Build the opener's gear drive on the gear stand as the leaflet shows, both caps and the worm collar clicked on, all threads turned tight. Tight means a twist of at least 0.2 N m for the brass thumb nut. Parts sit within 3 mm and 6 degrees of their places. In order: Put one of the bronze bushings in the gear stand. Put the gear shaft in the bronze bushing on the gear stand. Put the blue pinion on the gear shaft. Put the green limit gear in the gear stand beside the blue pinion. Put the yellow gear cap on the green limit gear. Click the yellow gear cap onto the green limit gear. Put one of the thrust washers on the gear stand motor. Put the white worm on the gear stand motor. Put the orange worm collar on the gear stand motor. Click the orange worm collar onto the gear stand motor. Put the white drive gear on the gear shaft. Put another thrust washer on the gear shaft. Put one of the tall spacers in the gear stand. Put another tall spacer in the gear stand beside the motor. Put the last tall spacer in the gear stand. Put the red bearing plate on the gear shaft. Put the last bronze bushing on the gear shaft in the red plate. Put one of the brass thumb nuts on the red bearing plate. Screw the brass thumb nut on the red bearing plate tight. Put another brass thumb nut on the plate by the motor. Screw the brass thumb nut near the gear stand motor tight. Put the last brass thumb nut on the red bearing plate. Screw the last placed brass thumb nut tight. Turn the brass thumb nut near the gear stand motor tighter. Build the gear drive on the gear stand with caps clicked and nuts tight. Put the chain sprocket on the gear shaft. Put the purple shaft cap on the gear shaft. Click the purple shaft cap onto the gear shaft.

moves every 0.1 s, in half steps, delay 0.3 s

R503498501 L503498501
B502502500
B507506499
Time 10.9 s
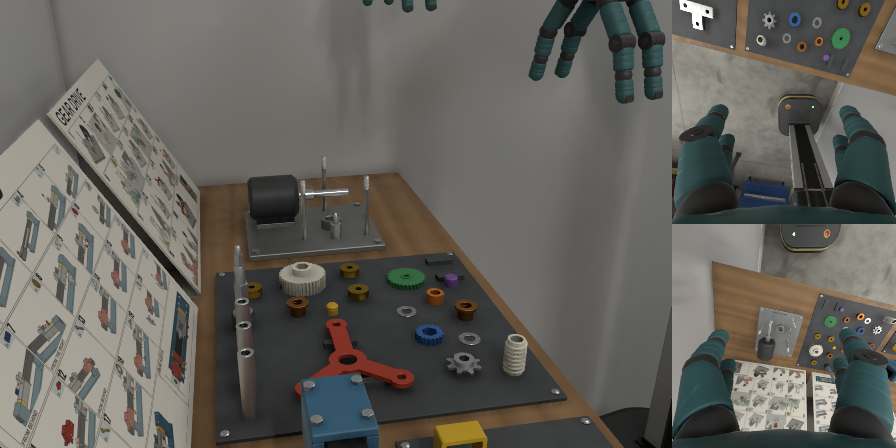C523 R521519503500600500538500408112t519434631i519566631m481566631r481434631e559493563 L566534424500600500462500593112t519566631i519434631m481434631r481566631e634490390

R502500499 L502500499 B513512498
B520518497
B527523496
B532528496
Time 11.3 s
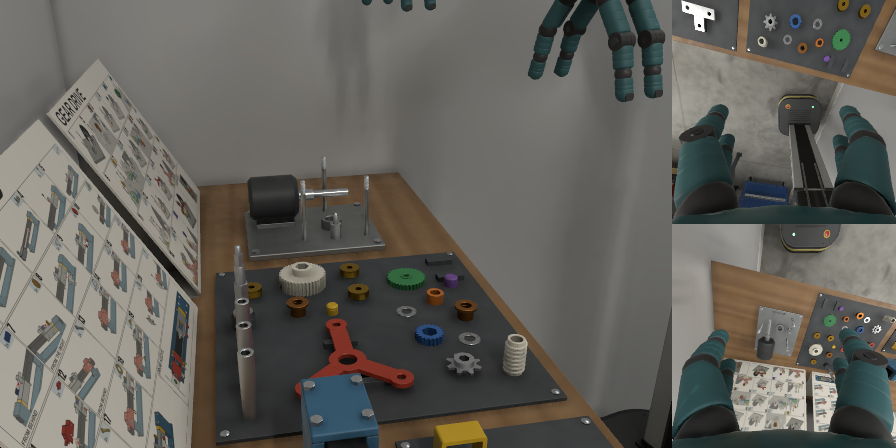C523 R520519501500600500538500408112t519434631i519566631m481566631r481434631e558493560 L565533421500600499462500593112t519566631i519434631m481434631r481566631e632490386

B537533495
B541537494
B545540494
B548543494
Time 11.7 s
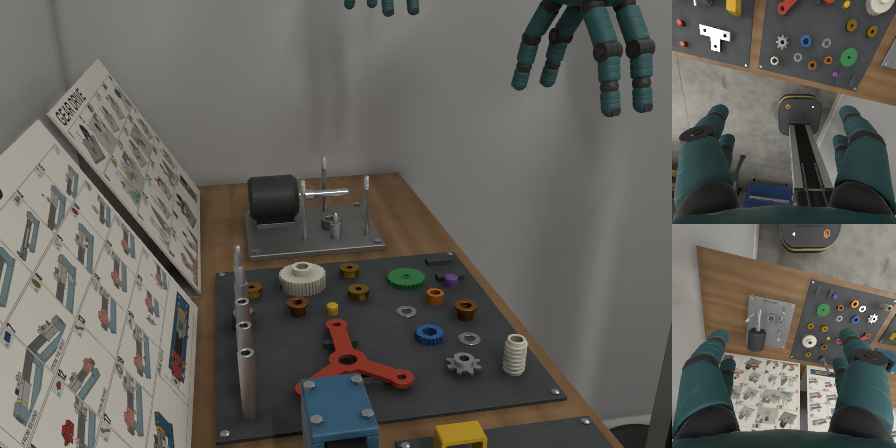C523 R511519486500600500537500407112t519434631i519566631m481566631r481434631e550493544 L555534405500600500464500593112t519566631i519434631m481434631r481566631e622490371

B550544493
B550545493
B550545493
B550544493
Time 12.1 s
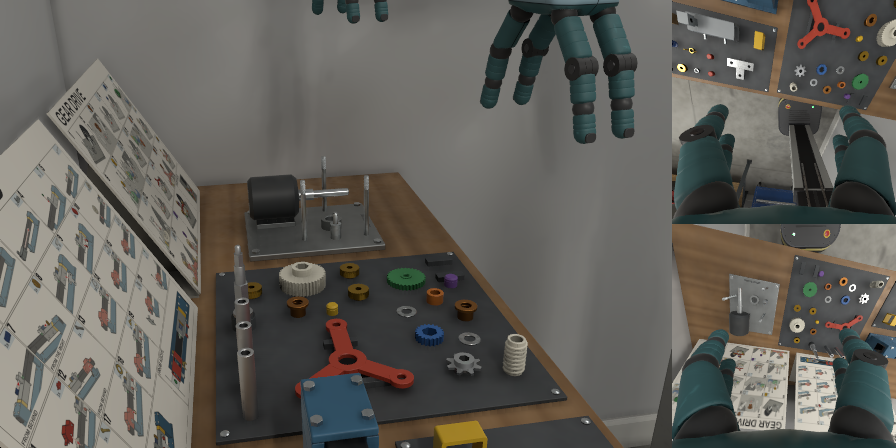C523 R499519464500600500535500406112t519434631i519566631m481566631r481434631e539493522 L541534382500600500465500594112t519566631i519434631m481434631r481566631e607490346

B548542494
B545540494
B542537494
B538533495
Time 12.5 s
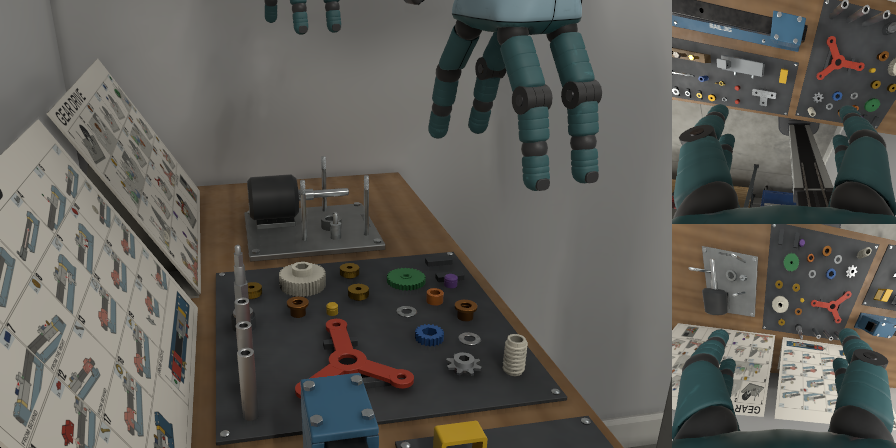C523 R485519440500600500533500406112t519434631i519566631m481566631r481434631e526493498 L525534358500600500467500595112t519566631i519434631m481434631r481566631e591490321

B532529496
B526524496
B521518497
B514512498
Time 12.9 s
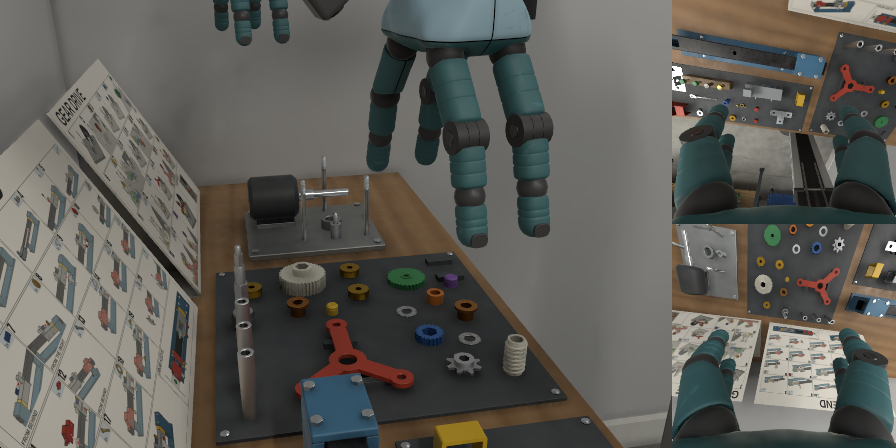C523 R473519422500600501531500405112t519434631i519566631m481566631r481434631e516493480 L512534340500600500469500595112t519566631i519434631m481434631r481566631e578490302

B507507499
hold
hold
hold
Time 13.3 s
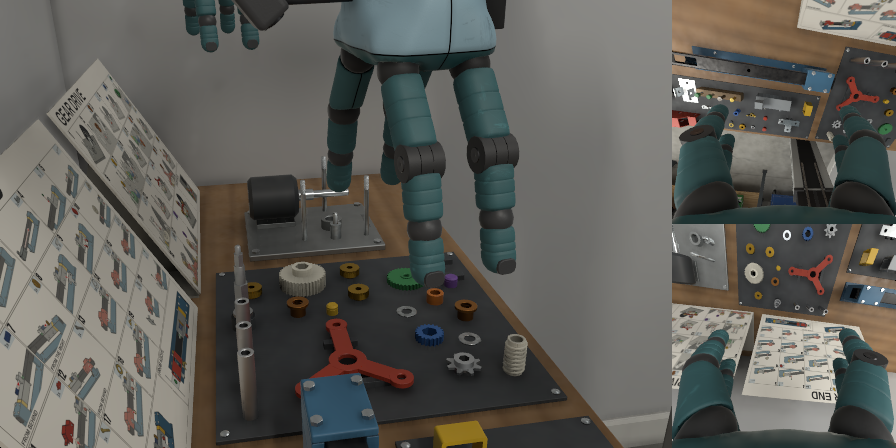C523 R469519416500600500531500405112t519434631i519566631m481566631r481434631e512493474 L508534333500600500470500595112t519566631i519434631m481434631r481566631e573490294

hold
hold
hold
hold
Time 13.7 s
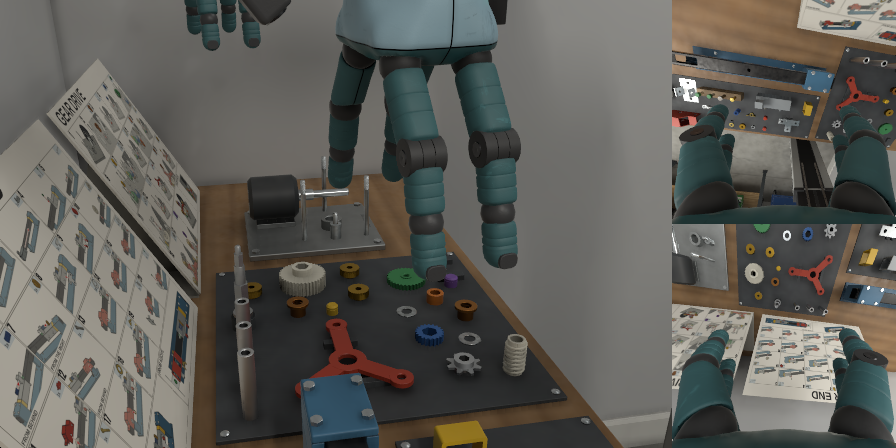C523 R470519417500600500531500405112t519434631i519566631m481566631r481434631e512493473 L508533334500600500469500595112t519566631i519434631m481434631r481566631e573490294

hold
hold
R509506503500508500500
R515516504500516500500e503504512
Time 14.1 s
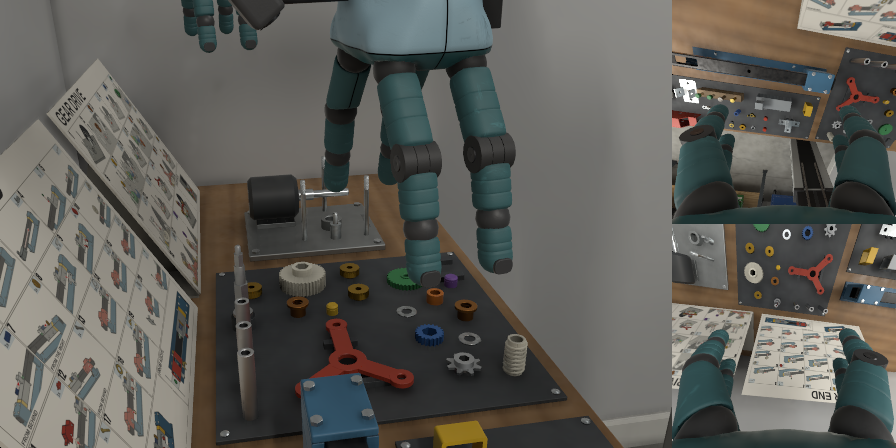C523 R469519416500600500531500405112t519434631i519566631m481566631r481434631e512493473 L508534333500600500470500595112t519566631i519434631m481434631r481566631e573490294

R523526506500526500500e507504524
R530534509500534500500e508500533
R537540511500540500500e510498539
R539546515500544500500e509494542
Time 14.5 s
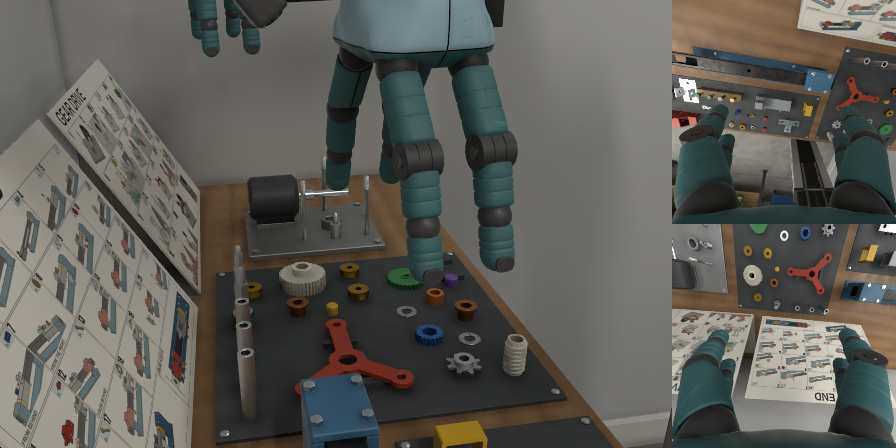C523 R472522417500600500521500402112t519434631i519566631m481566631r481434631e512494475 L508534333500600500470500595112t519566631i519434631m481434631r481566631e573490295

R541548514499546498500e510490544
R541548514499548498500e511494538
R542548512499548498500
R542548512499548498500
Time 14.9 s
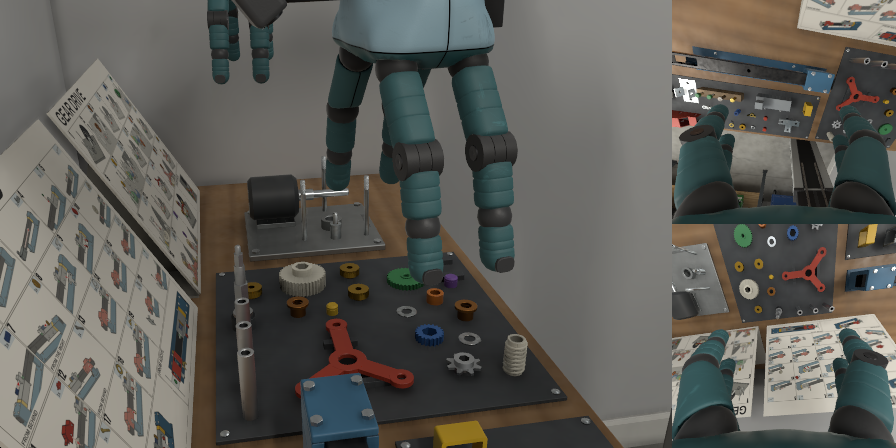C523 R477529418499600500499500400112t519434631i519566631m481566631r481434631e514493483 L508534333500600500470500595112t519566631i519434631m481434631r481566631e573490294

R542550512499548498500
R541548511500548500500
R542548512500548500500
R542548512500548500500
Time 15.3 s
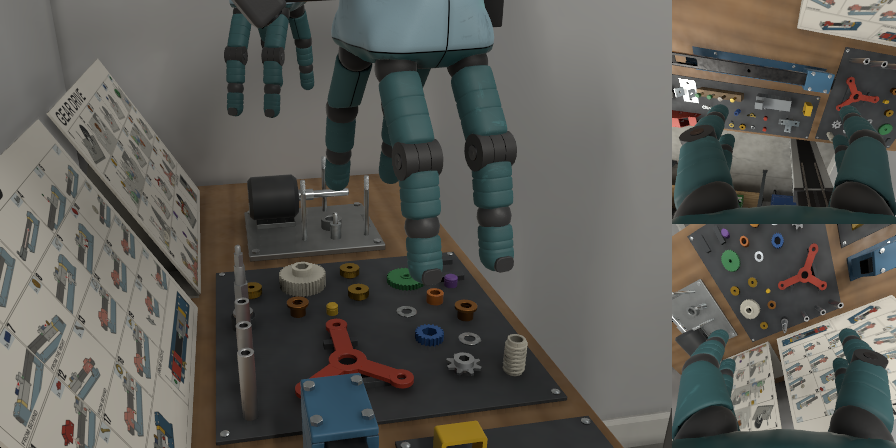C523 R484537420500600500471500404112t519434631i519566631m481566631r481434631e517495488 L508534333500600500470500595112t519566631i519434631m481434631r481566631e573490295

R542550512499548498500
R539550512499548498500
R539548512500548500500
R539548512500548500500
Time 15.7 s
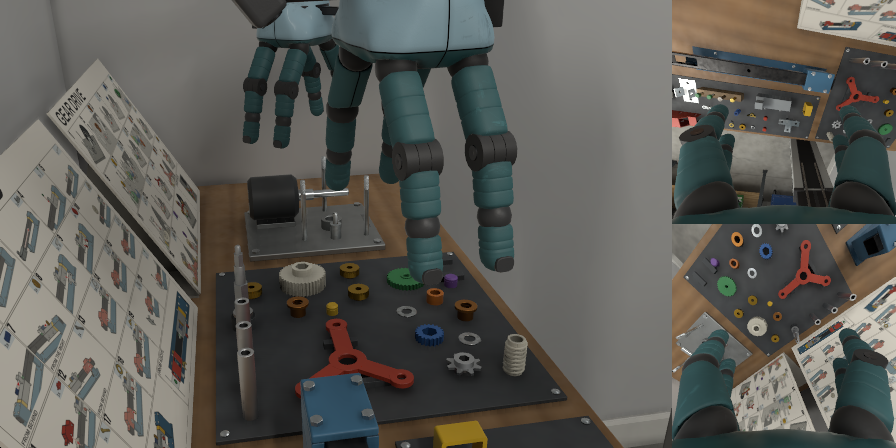C523 R490545422500600500445500416112t519434631i519566631m481566631r481434631e521499492 L508534333500600500470500595112t519566631i519434631m481434631r481566631e573490295

R542548512500546500500
R542548512500546500500
R542548512500548500500
R542548512500548500500
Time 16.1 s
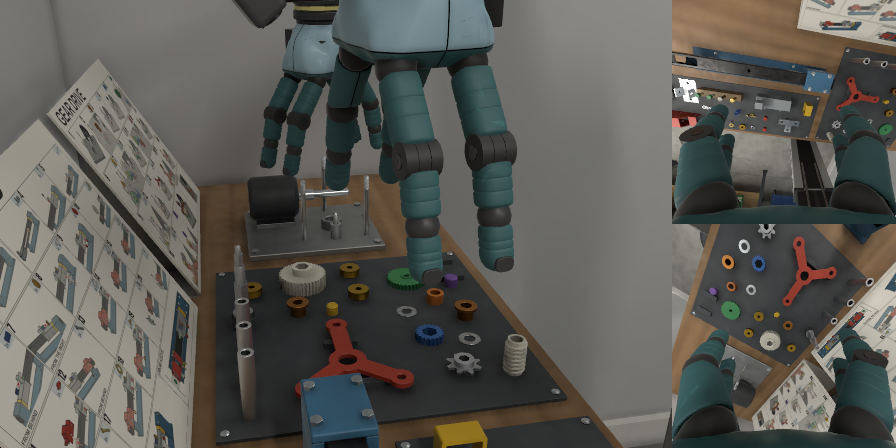C523 R497554424500600500424500435112t519434631i519566631m481566631r481434631e524503496 L508534333500600500470500595112t519566631i519434631m481434631r481566631e573490295

R541548511499548498500
R539548512499546498500
R536542510500540500500
R531536510500534500500
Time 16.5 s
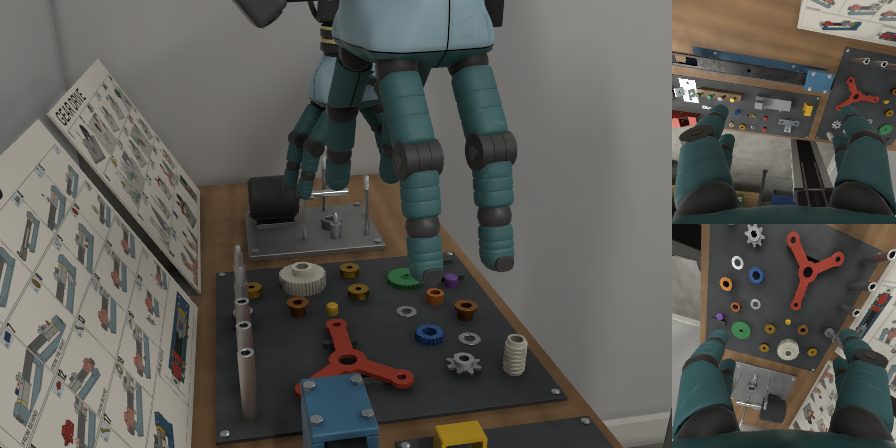C523 R503562426500600500409500458112t519434631i519566631m481566631r481434631e528506498 L508534333500600500470500595112t519566631i519434631m481434631r481566631e573490295

R523526506500526500500
R518518505500520500500
R511510502
hold
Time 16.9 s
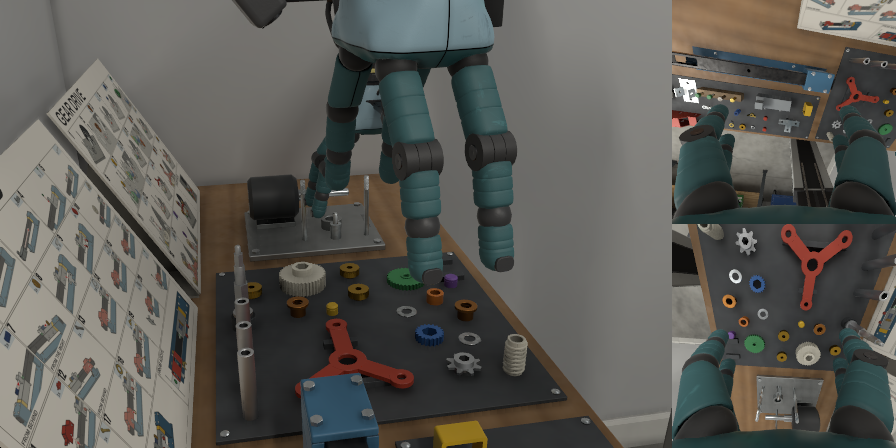C523 R508569427500600500402500479112t519434631i519566631m481566631r481434631e531508500 L508534333500600500470500595112t519566631i519434631m481434631r481566631e573490295

hold
R503500501
hold
hold
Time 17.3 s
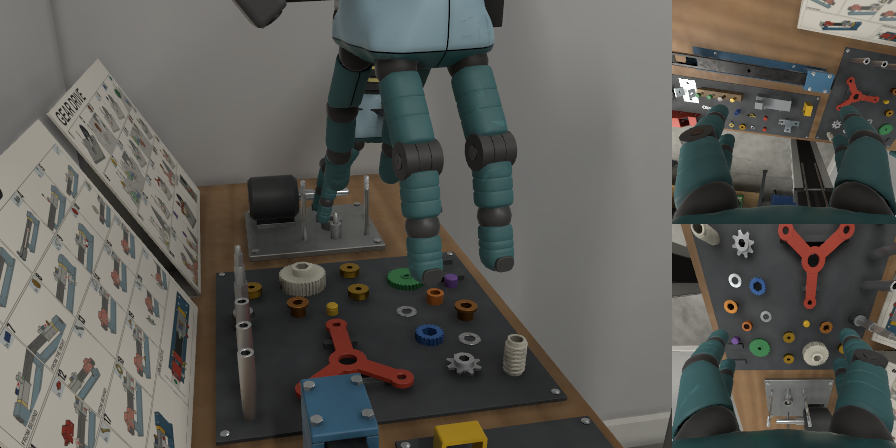C523 R510570428500600500401500483112t519434631i519566631m481566631r481434631e532509501 L508534333500600500470500595112t519566631i519434631m481434631r481566631e573490295

hold
hold
R503498501
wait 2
R496496501
R484498501
R466518504
R450542505
R438564505
R430576507
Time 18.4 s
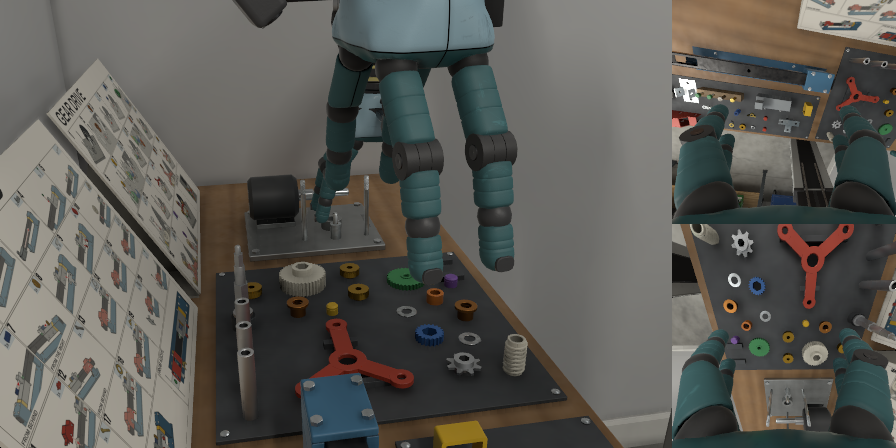C523 R508570428500600500401500483112t519434631i519566631m481566631r481434631e532509500 L508534333500600500470500595112t519566631i519434631m481434631r481566631e573490295

R427580506
R430578507
R440570507
R453560505
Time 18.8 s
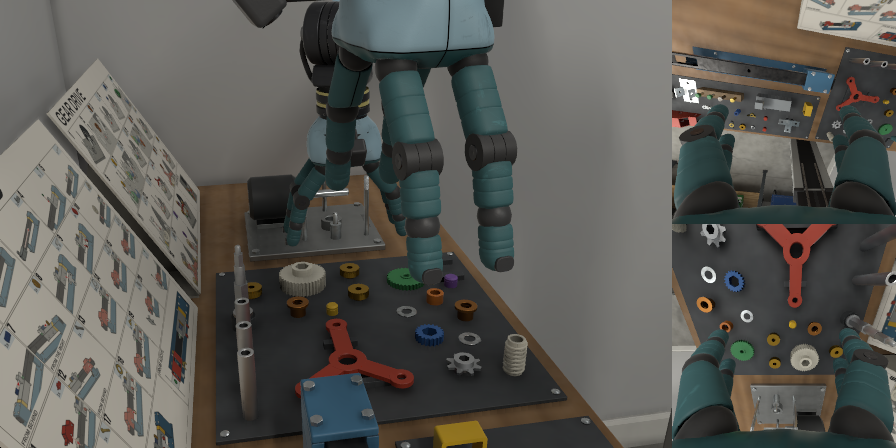C523 R497581429501600500401501483112t519434631i519566631m481566631r481434631e530512495 L508534334500600500470500595112t519566631i519434631m481434631r481566631e573490295

R469548504
R482536502
R493522500
R496510501i500505498
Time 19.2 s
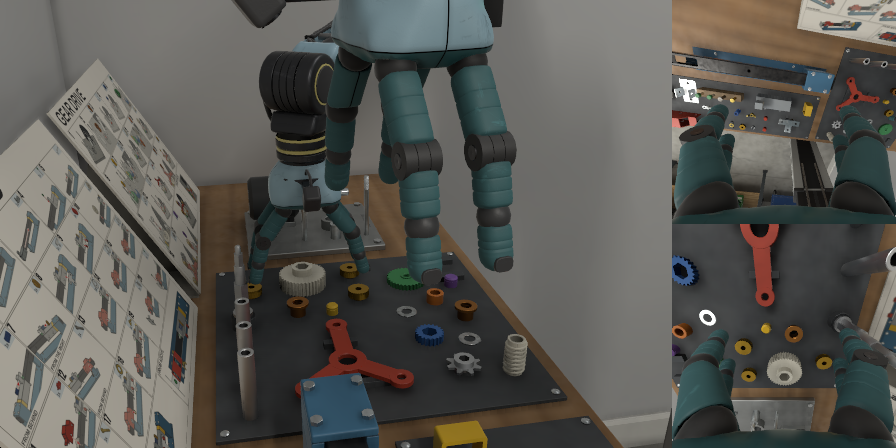C523 R487593430501600500401501483112t519434631i519566631m481566631r481434631e529516489 L508534333500600500470500595112t519566631i519434631m481434631r481566631e573490295

hold
Ri500508497
Ri500510497
Ri500511496
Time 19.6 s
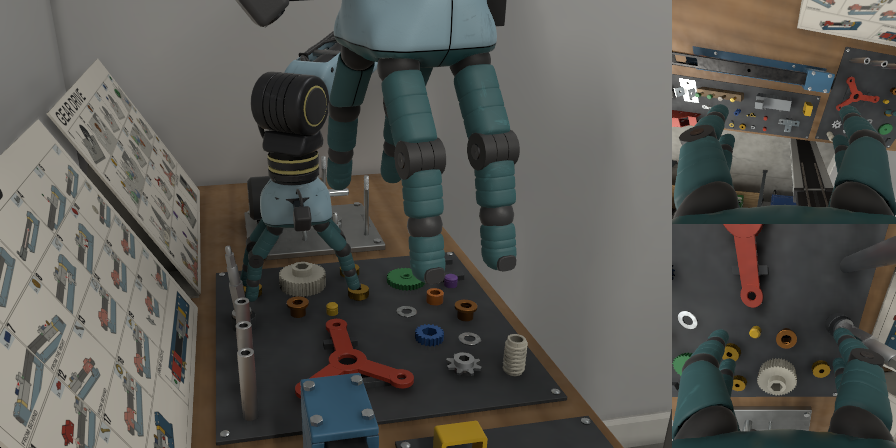C523 R486596430500600500401500483110t519434631i519560633m481566631r481434631e529517488 L508534333500600500470500595112t519566631i519434631m481434631r481566631e573490295

Rt500512500i500495498m500488500r500512500
hold
Rt500511500i500493498m500489500r500511500
Rt500510499i500491499m500490499r500510499
Rt500511500i500490500m500490500r500511500
Rt500511500i500489500m500489500r500511500
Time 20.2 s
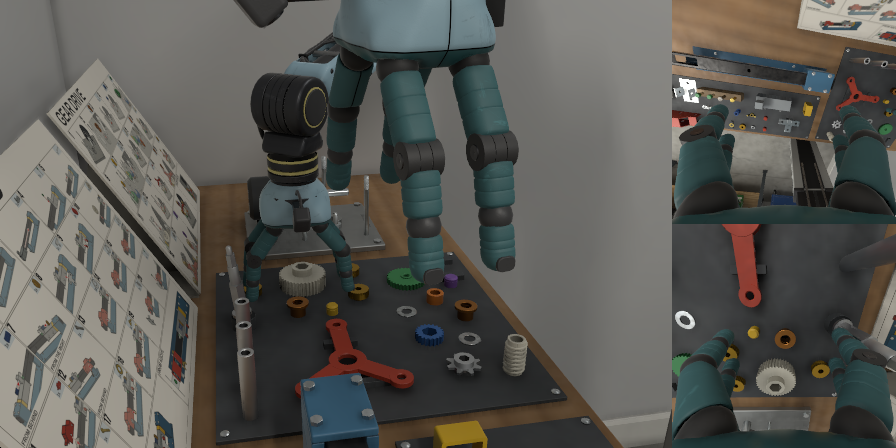C523 R485596430500600500401500483095t519445631i519556632m481556632r481444632e529517488 L508534333500600500470500595112t519566631i519434631m481434631r481566631e573490295

Rt500512500i500489500m500489500r500511500
Rt500512500i500489500m500489500r500511500
Rt500512500i500489500m500489500r500511500
Rt500512500i500489500m500489500r500511500
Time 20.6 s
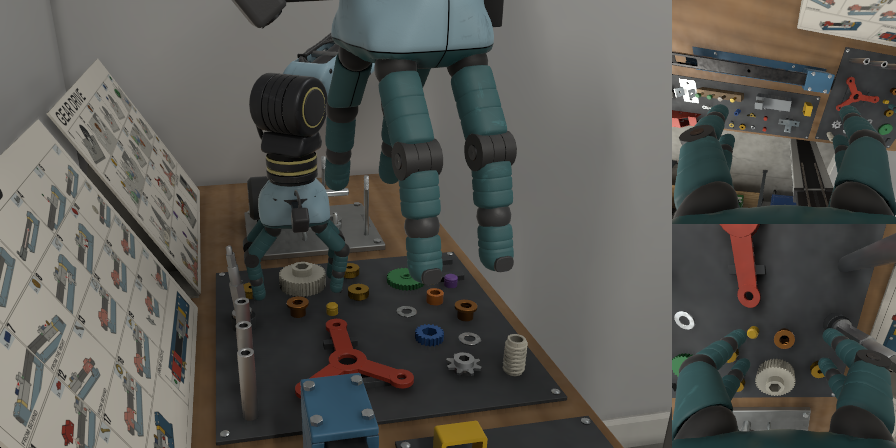C523 R485596430500600500401500483073t519457631i519546632m481545631r481455631e529517488 L508534334500600500470500595112t519566631i519434631m481434631r481566631e573490295

Rt500512500i500488500m500488500r500512500
Rt500512500i500488500m500488500r500512500
Rt500506500i500487500m500487500r500513500
Rt500506500i500489500m500492500r500508500
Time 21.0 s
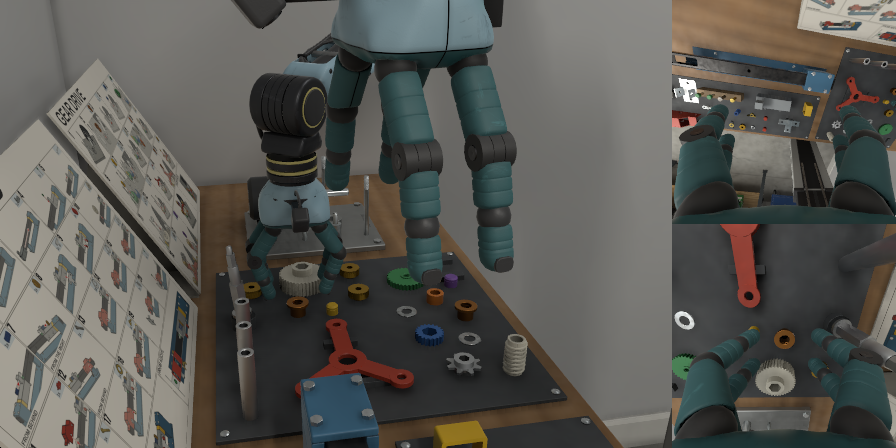C523 R485596430500600500401500483046t519471631i519533632m481533632r481467631e529517488 L508534333500600500470500595112t519566631i519434631m481434631r481566631e573490295

Ri500494500m500494500r500506500
Rt500504499i500495498m500495498r500505498
Rt500511496i500485494m500484494r500516494
Rt500501500i500498500m500498500r500502500
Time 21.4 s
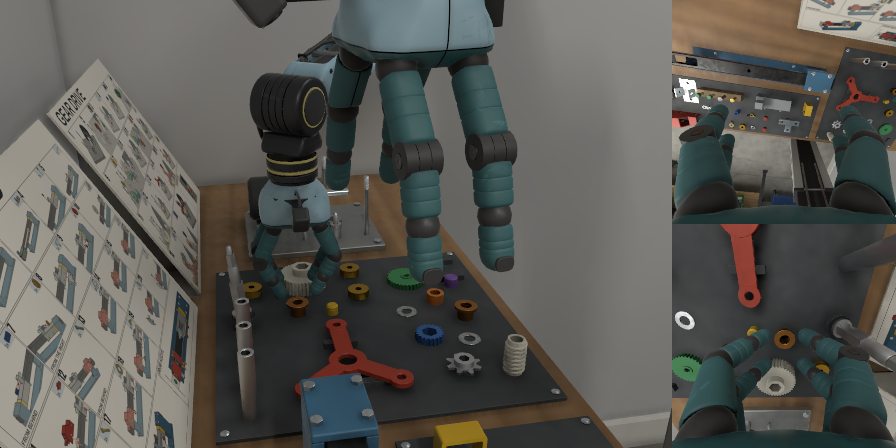C523 R485596430500600500401500483023t519481631i519520632m481521632r481479632e529517488 L508534333500600500470500595112t519566631i519434631m481434631r481566631e573490295

R503504501i500501501
R500514500t500495502
R500524500
R500530500
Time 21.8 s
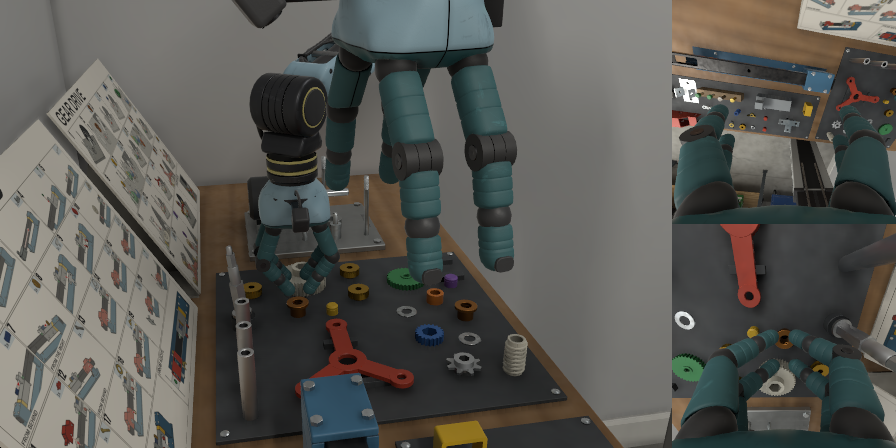C523 R485596430500600500401500483009t519487630i519512629m481512629r481488629e529517488 L508534333500600500470500595112t519566631i519434631m481434631r481566631e573490295

R500530500
R500524500
R503516501
R503508501
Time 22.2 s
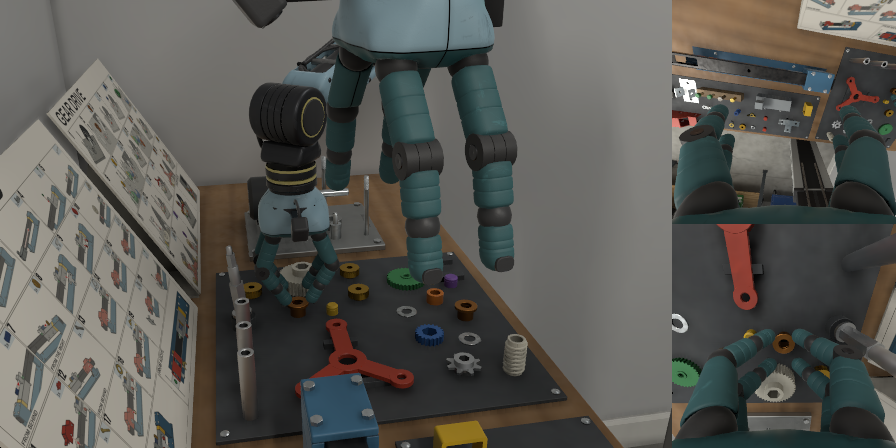C523 R485600430500600500401500483017t519483631i519516631m481517631r481483631e530518486 L508534333500600500470500595112t519566631i519434631m481434631r481566631e573490295

hold
hold
hold
Rt500505500i500495500m500495500r500505500
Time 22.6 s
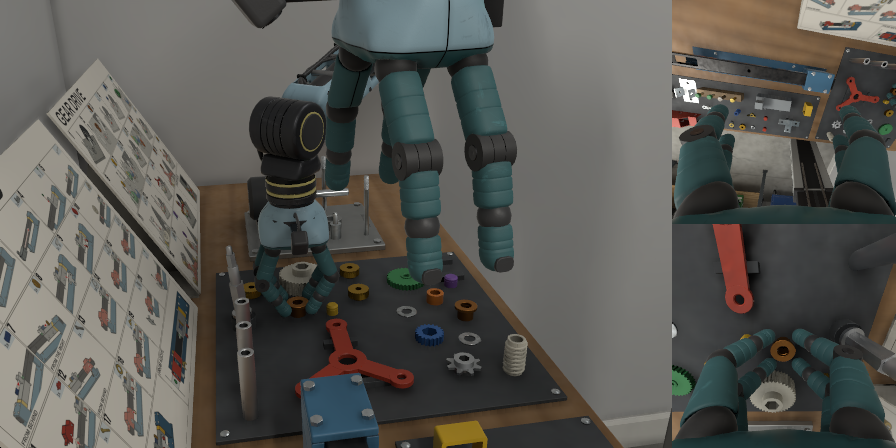C523 R485603430500600500401500483017t519483631i519516631m481517631r481483631e530519485 L508534333500600500470500595112t519566631i519434631m481434631r481566631e573490295

hold
Rt500505500i500495500m500494500r500505500
Rt500505500i500495500m500494500r500505500
Rt500505500i500495500m500495500r500505500
Rt500505500i500495500m500494500r500505500
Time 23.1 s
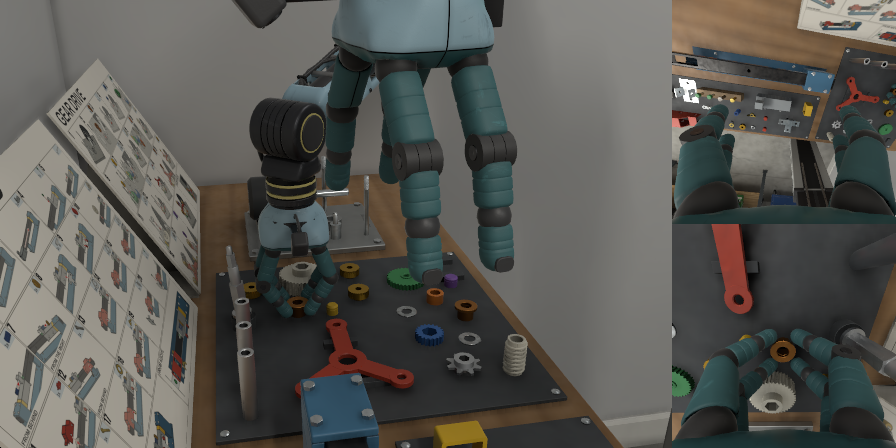C523 R485603430500600500401500483009t519487631i519513631m481513631r481487631e530519485 L508534333500600500470500595112t519566631i519434631m481434631r481566631e573490295

Rt500501499i500499499m500498499r500502499
Rt500503498i500495497m500494497r500506497
Rt500506497i500490495m500490495r500510495
Rt500509496i500487494m500487493r500513493
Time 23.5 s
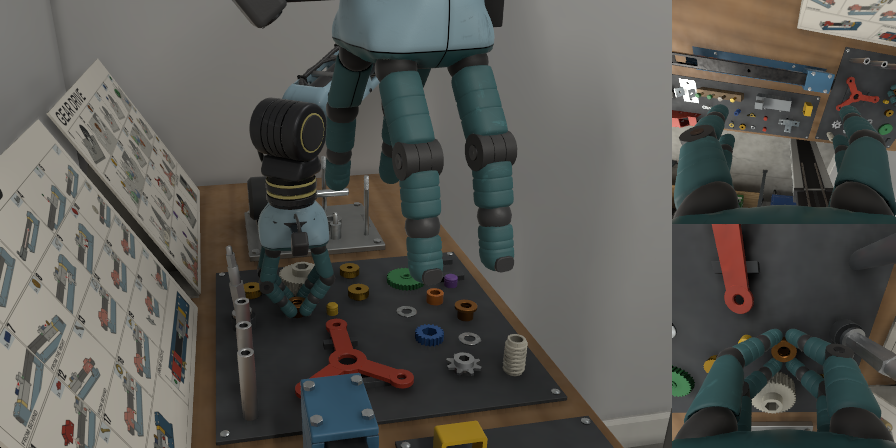C523 R485603430500600500401500483001t519492631i519509631m481509632r481491632e530519485 L508534333500600500470500595112t519566631i519434631m481434631r481566631e573490295

Rr500512495
Rm500489495r500511495
hold
hold
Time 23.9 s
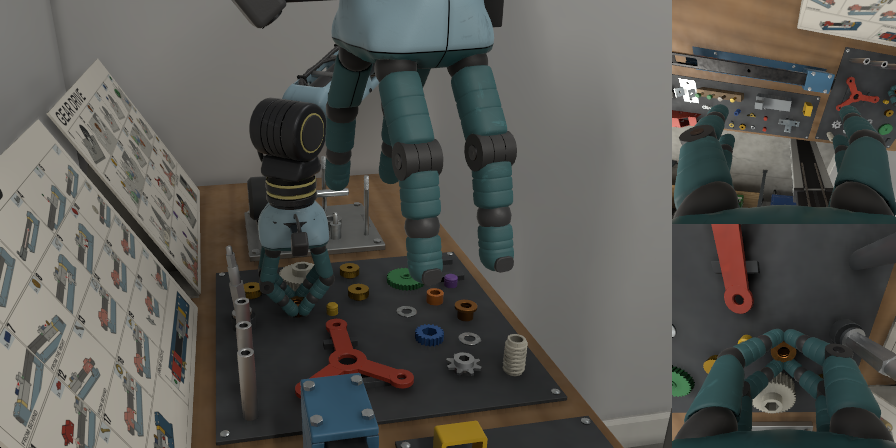C523 R485603430500600500401500483000t519494630i519506630m481506630r481493630e530519485 L508534333500600500470500595112t519566631i519434631m481434631r481566631e573490295

R503478501
R503458505
R512438525
R523430548
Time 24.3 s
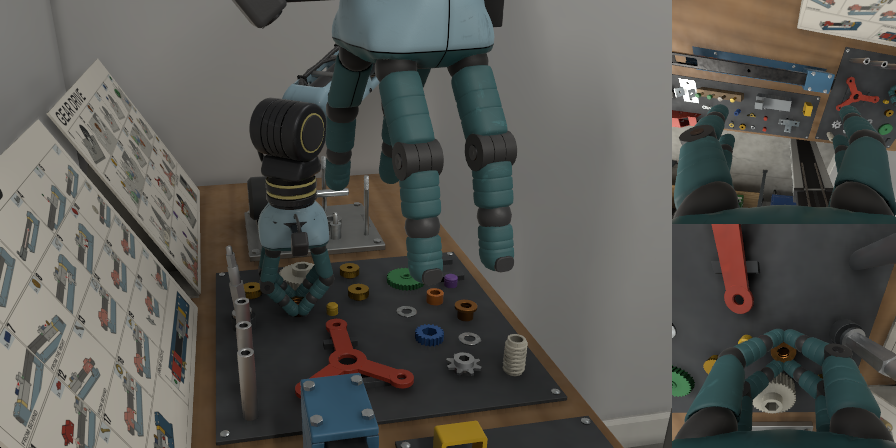C523 R485603430500600500401500483000t519494630i519506630m481505630r481493630e530519485 L508534333500600500470500595112t519566631i519434631m481434631r481566631e573490295

R536432575500500500500
R544436593e529440596
R547442606500502500500
R547448613
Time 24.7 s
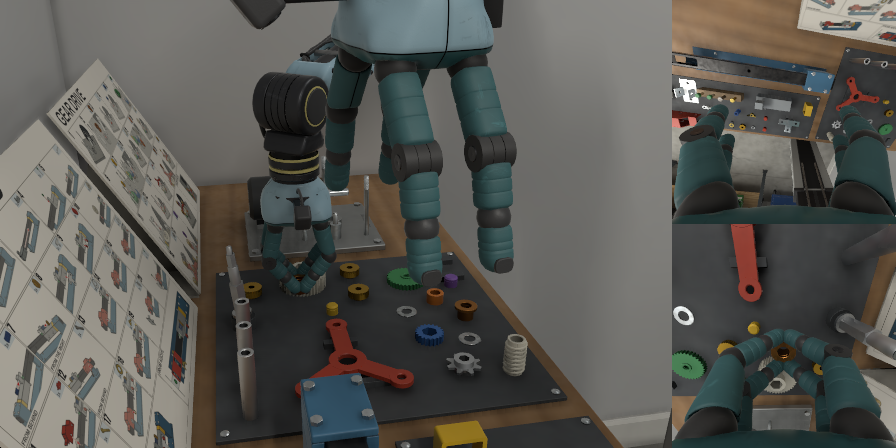C523 R487594434499600500401499483000t519494630i519506630m481505630r481493630e532514495 L508534333500600500470500595112t519566631i519434631m481434631r481566631e573490295

R543454618501506497500
R535462623501508497500
R524474629501510497500
R514484631502512499500
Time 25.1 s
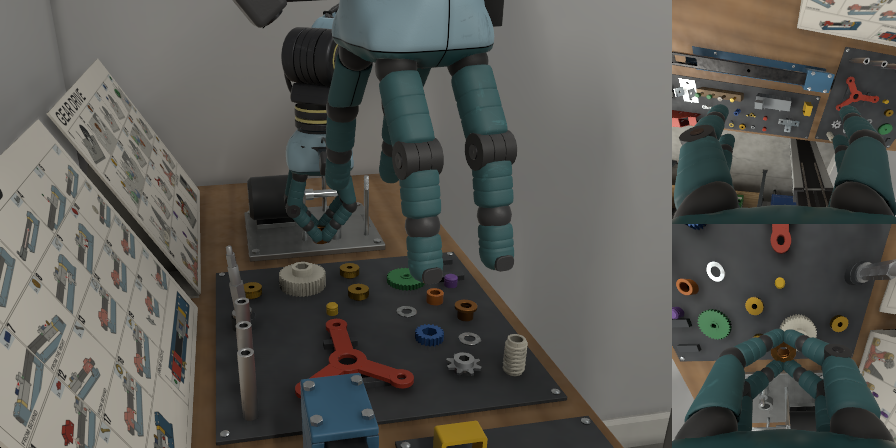C523 R495583454499600499401498485000t519494630i519506630m481505630r481493630e539501512 L508534334500600500470500595112t519566631i519434631m481434631r481566631e573490295

R501496630502514499500
R493506628500514500500
R488522624500512500500
R486538611500512500500
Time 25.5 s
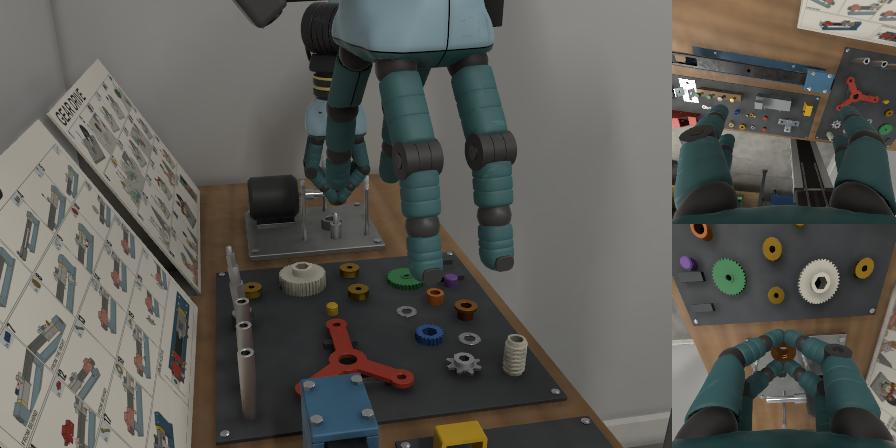C523 R498580473499600500400499490000t519494630i519506630m481505630r481493630e547487521 L508534334500600500470500595112t519566631i519434631m481434631r481566631e573490295

R489554580502510499500
R495564547502508499500
R501560519
R503546505501504502500
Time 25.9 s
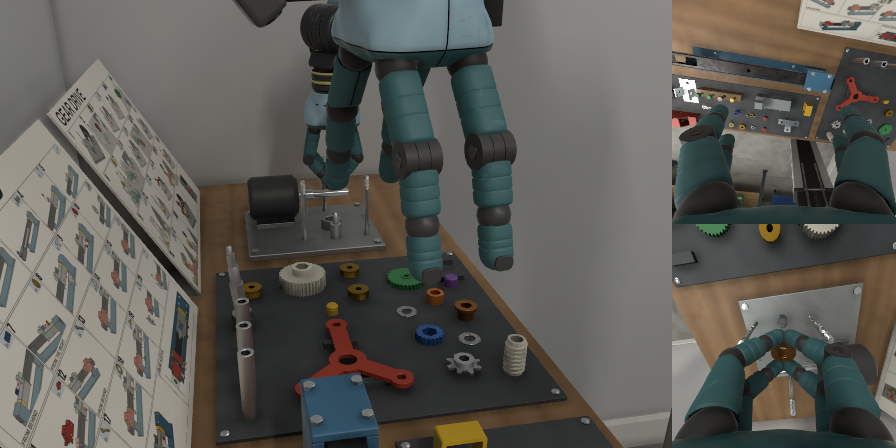C523 R496585493500600499400500497000t519494630i519506630m481505630r481493630e549484523 L508534334500600500470500595112t519566631i519434631m481434631r481566631e573490295

R504526499
hold
hold
R502500499
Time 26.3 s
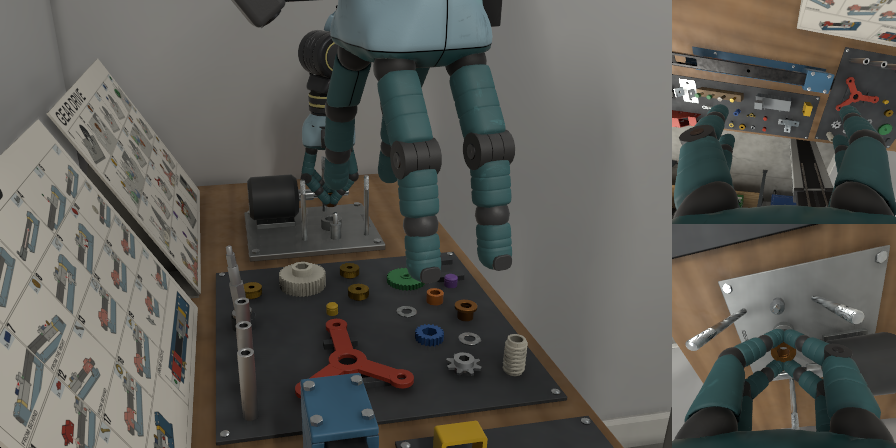C523 R495594497500600499400500501000t519494630i519506630m481505630r481493630e548489522 L508534334500600500470500595112t519566631i519434631m481434631r481566631e573490295

hold
hold
R502510499
R500520500
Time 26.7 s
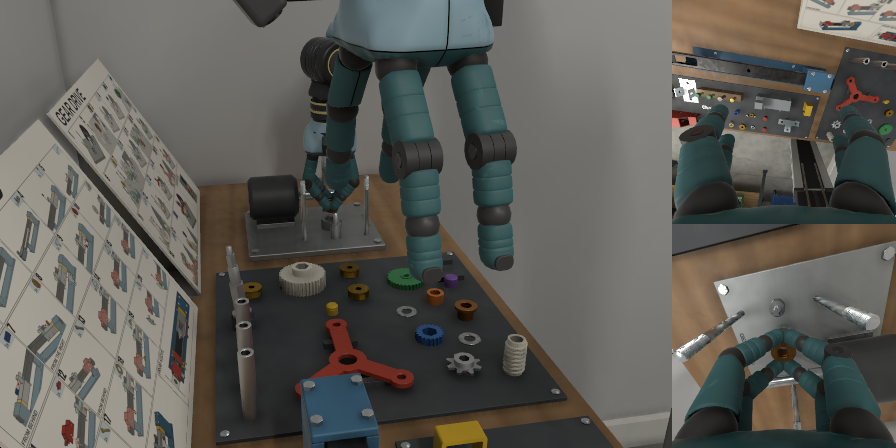C523 R495595497500600500400500501000t519494630i519506630m481505630r481493630e548489521 L508534334500600500470500595112t519566631i519434631m481434631r481566631e573490295

R502526499
R502522499
R502514499
hold
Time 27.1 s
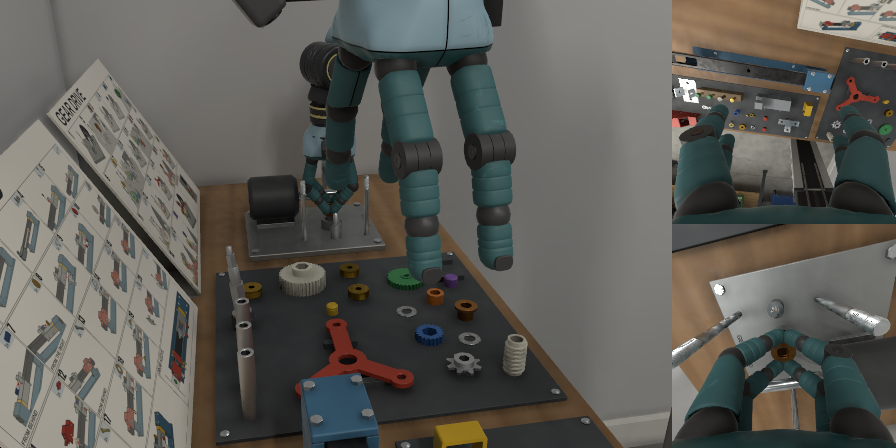C523 R495598497500600500400500501000t519494630i519506630m481505630r481493630e547492521 L508534334500600500470500595112t519566631i519434631m481434631r481566631e573490295

hold
hold
Rt499506497m500490495
Rt499502499i500494497m500495497r500506497
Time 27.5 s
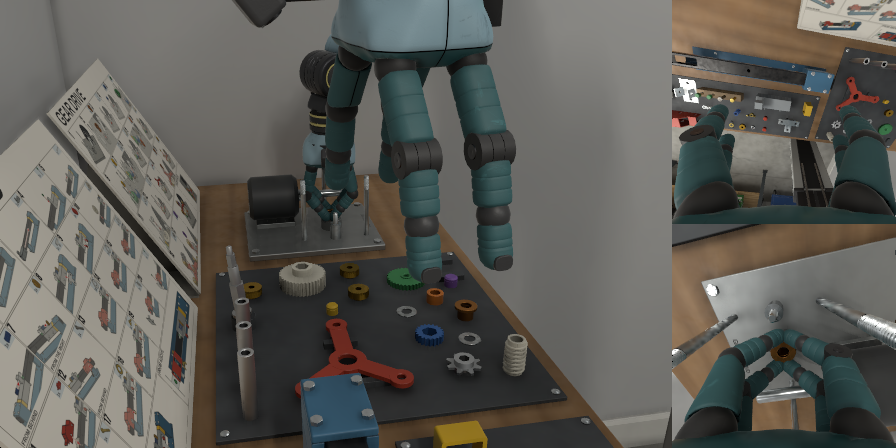C523 R495600497500600500400500501000t519494630i519506630m481505630r481493630e547493520 L508534334500600500470500595112t519566631i519434631m481434631r481566631e573490295

Rt499496501i500502500m500503500r500498500
Rt499492501i500507501m500508501r500493501
Rt499492501i500508501m500509501r500492501
Rt500493501i500508501m500509501r500492501
Rm500505501r500496501
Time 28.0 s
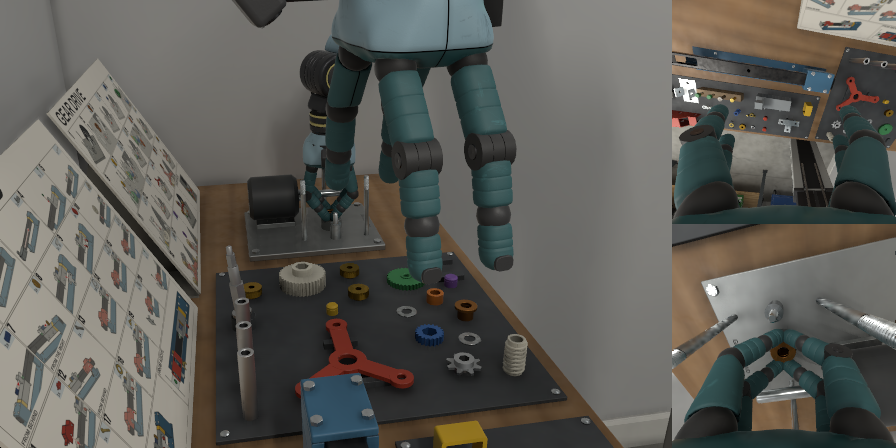C523 R495600497500600500400500501000t519492630i519507630m481507630r481492630e547493520 L508534334500600500470500595112t519566631i519434631m481434631r481566631e573490295

Rt500499500i500502500m500501500r500499500
Rt500501500i500499500
Ri500499500
hold
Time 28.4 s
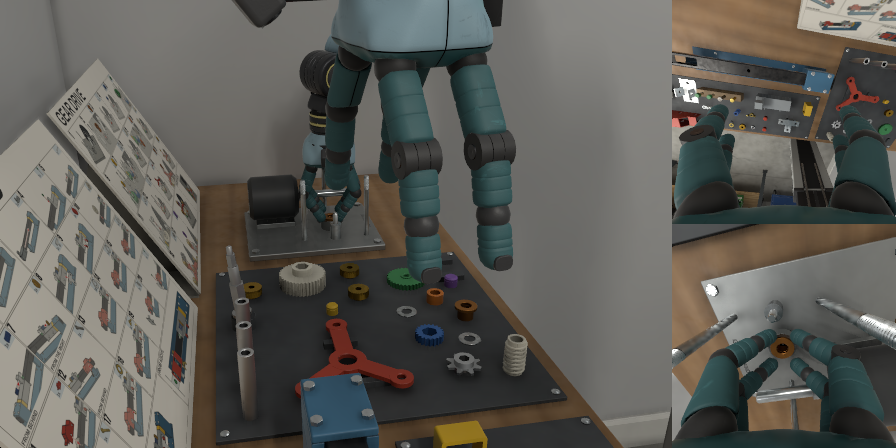C523 R495600497500600500400500501013t519485631i519515631m481515631r481485631e547493520 L508534334500600500470500595112t519566631i519434631m481434631r481566631e573490295

hold
R504476499500496500500
R504452499500490500500
R504420495500482500500
R503400486500474500500
R496394459500464500500
R488402429500458500500
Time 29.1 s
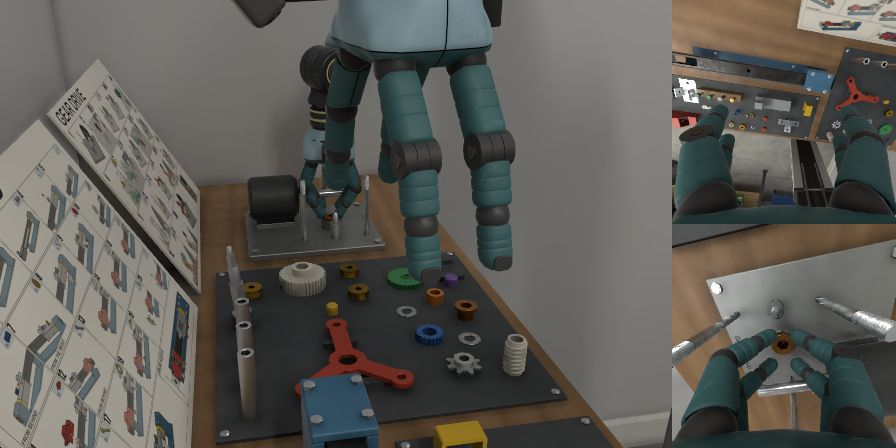C523 R495596497500600500400500498013t519485631i519515631m481515631r481485631e548488522 L508534334500600500470500595112t519566631i519434631m481434631r481566631e573490295

R478420404500454500500
R474438390500452500500
R469454383500450500500
R470464380500450500500
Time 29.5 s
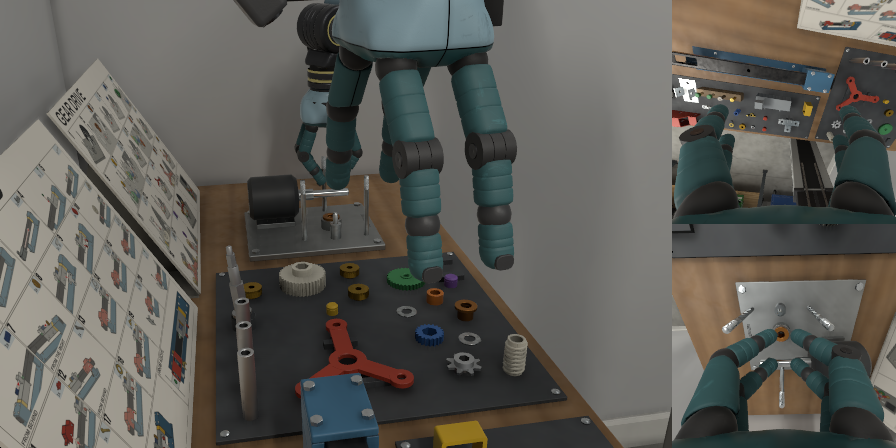C523 R494579490499600500403499478013t519485631i519515631m481515631r481485631e549482523 L508534334500600500470500595112t519566631i519434631m481434631r481566631e573490295

R471472382500450500500e444562449
R471480382500452500500
R469486383500452500500
R468492382500450500500
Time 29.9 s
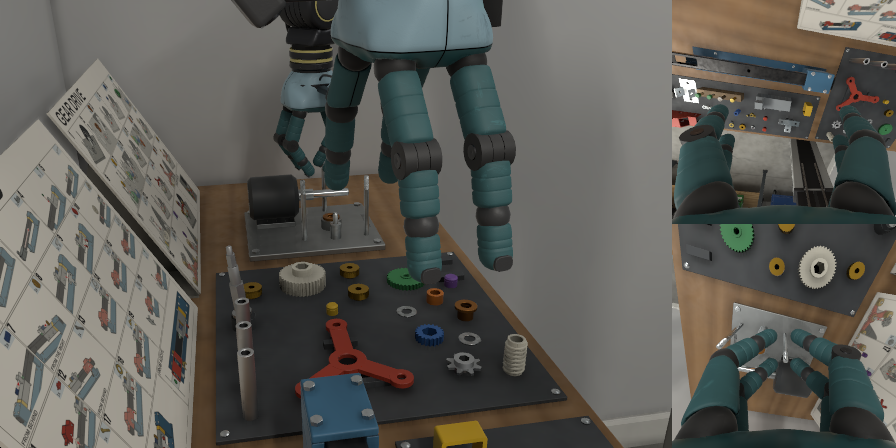C523 R488572471499600500413499451013t519485631i519515631m481515631r481485631e542492517 L508534334500600500470500595112t519566631i519434631m481434631r481566631e573490295

R467498380501450502500
R466504375501450502500
R465510374499452503500
R465516374499454503500
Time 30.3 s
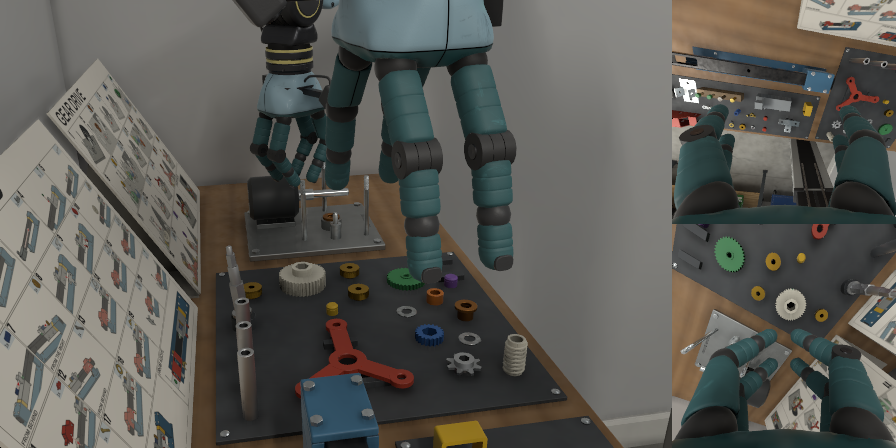C523 R482570451500600500430500428013t519485631i519515631m481515631r481485631e532502505 L508534334500600500470500595112t519566631i519434631m481434631r481566631e573490295

R470524388499460503500
R476532410499468503500
R486538444499478503500
R495536475498486501500
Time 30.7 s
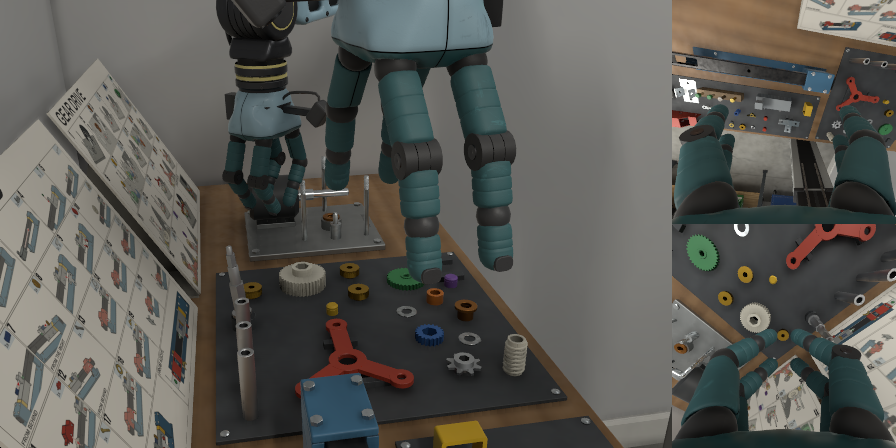C523 R476572430500600500453500412013t519485631i519515631m481515631r481485631e523508488 L508534334500600500470500595112t519566631i519434631m481434631r481566631e573490295

R500526493
hold
hold
hold
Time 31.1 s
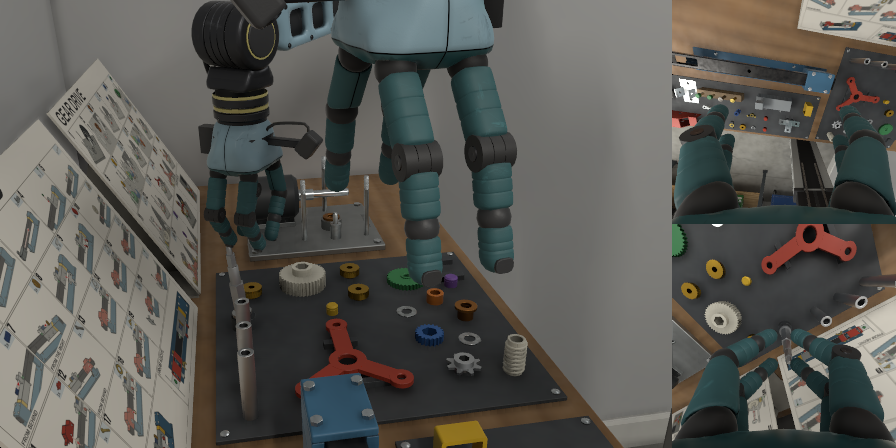C523 R473578421500600500465500407013t519485631i519515631m481515631r481485631e521510480 L508534333500600500470500595112t519566631i519434631m481434631r481566631e573490295

R503500501
hold
R502496503500496500500t500493500i500507500m500507500r500494500
R502492503500490500500
R503490505501482502500m500506500r500494500
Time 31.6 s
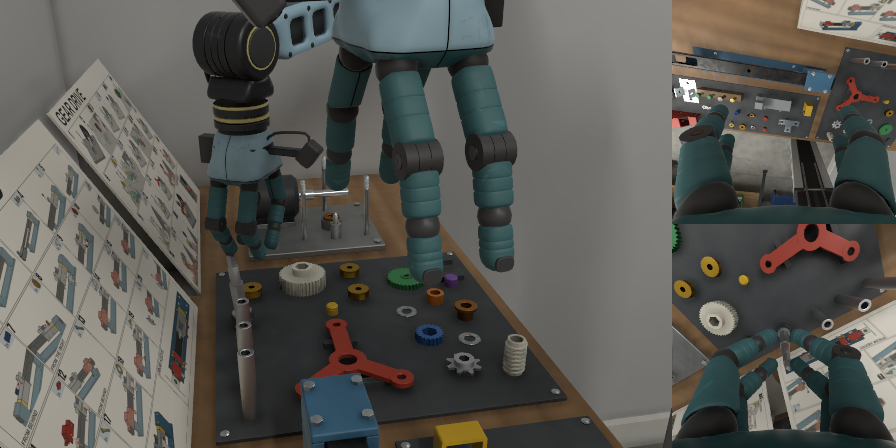C523 R473579421500600500465500406013t519485631i519515631m481515631r481485631e521511480 L508534333500600500470500595112t519566631i519434631m481434631r481566631e573490295

R503490505501474502500
R504490507500466500500
R503490508500460500500
R500490507500456500500
